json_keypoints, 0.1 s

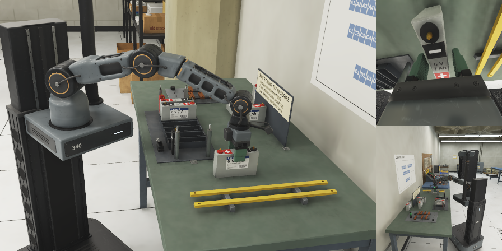R 584 333 84, 0 -1 -100, 84 -54 1, 54. Base. Camera 1299 -633 739, -64 64 -42, 70 72 4
{"arm": {"points": [583.6, 333.6, 203.8, 552.8, 352.6, 83.6, 614.9, 312.6, 84.1]}, "base": [0.0, 0.0, 0.000]}

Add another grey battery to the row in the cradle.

{"arm": {"points": [583.3, 333.4, 201.1, 556.8, 349.7, 80.9, 610.6, 315.2, 81.4]}}
